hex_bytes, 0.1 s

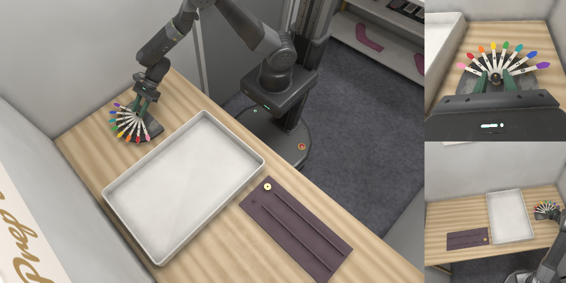R -387 970 702, -49 59 -64, -79 0 62, 33. Base. Camera 1864, -6 87 49, 100 7 0

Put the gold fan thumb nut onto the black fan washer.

8517FA7C5800800800B2D800800800
